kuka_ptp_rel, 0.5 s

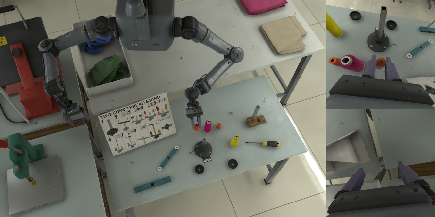R joints 59 71 -61 99 -75 1 -80, 483 -388 174, 17 28 -94, 27 -94 -23, 94. L joints 1 58 -32 125 -17 -67 -92, 460 310 95, 66 18 -73, 26 -96 0, 27. Torso joints 376. Base. Camera 1384 242 1899, -50 -7 -86, -6 100 -4

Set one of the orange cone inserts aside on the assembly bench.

L: PTP_REL {A1 17.79, A2 2.53, A3 -38.98, A4 1.71, A5 46.15, A6 -6.07, A7 -21.05}
L: GRIP(20.8)
